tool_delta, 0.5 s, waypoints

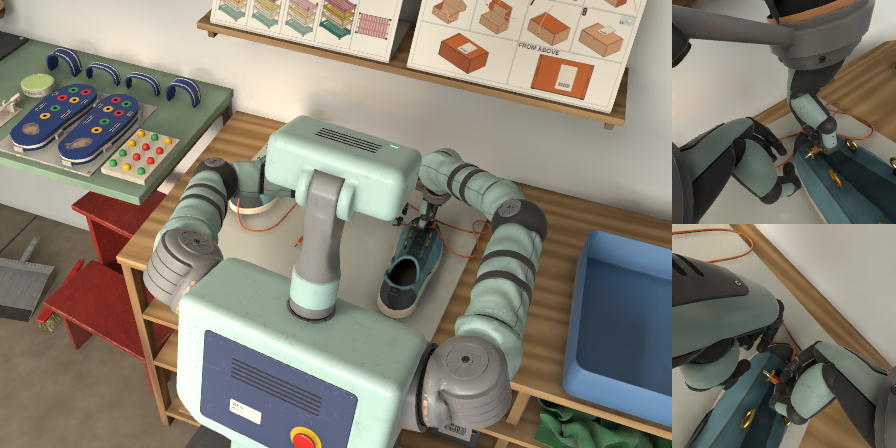R 247 1048 1073, -19 93 -32, 39 37 84, 0, tips 15 32 90, 16 46 92, 6 37 53. L 204 1039 1093, 37 92 -9, -38 6 -93, 5, tips 14 -26 90, 15 -52 92, 6 -36 62. Base. Camera 1123, 4 70 72, 100 -5 0

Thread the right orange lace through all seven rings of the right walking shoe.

R507500502501513495500t502514491i503486490m500500500 L509500513500496500501t500500500i500500500m500500500 B500500500
